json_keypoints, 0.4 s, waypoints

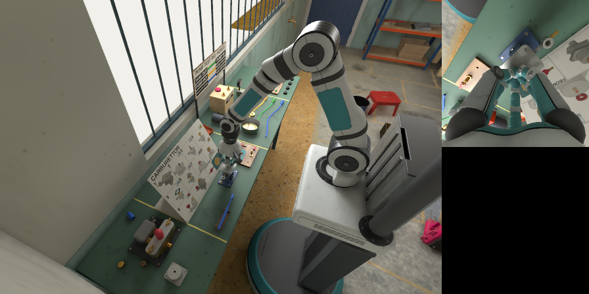R 480 -22 106, -1 0 -100, 99 -16 -1, 3, tips 0 -9 147, 9 -3 147, 6 8 147, -6 8 147, -9 -2 147. Base. Camera 236 612 935, 28 -62 -73, -91 -40 -1
{"arm": {"points": [481.3, -21.8, 225.8, 468.7, -19.6, 105.9, 491.9, -23.4, 105.7], "thumb": [0.0, -9.0, 146.6], "index": [9.1, -2.9, 147.4], "middle": [6.2, 8.4, 146.7], "ring": [-5.7, 8.0, 147.3], "little": [-8.9, -2.4, 147.4]}, "base": [0.0, 0.0, 0.000]}

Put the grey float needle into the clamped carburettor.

{"arm": {"points": [481.2, -22.0, 225.3, 467.4, -19.5, 105.4, 493.2, -23.7, 105.2], "thumb": [0.0, -10.0, 146.6], "index": [10.2, -3.0, 147.5], "middle": [6.4, 9.6, 146.9], "ring": [-6.1, 9.2, 147.4], "little": [-10.0, -2.5, 147.5]}}
